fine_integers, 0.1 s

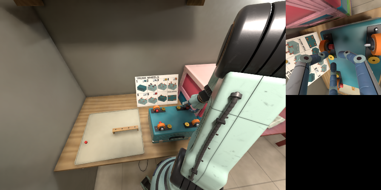R 185 -353 235, 34 -17 -92, -25 93 -26, 30, tips 0 -23 147, 20 12 147, -20 12 146. Base. Camera 38 160 757, 58 -44 -69, -60 -80 0
18494,-35278,23464,-4167,27750,-3217,3041,0,-2311,14668,1993,1169,14690,-2020,1182,14626,0,0,0

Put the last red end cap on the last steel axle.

19418,-32774,24642,-9771,26850,-3007,3020,0,-2337,14599,1989,1155,14694,-2010,1174,14617,3,1,0
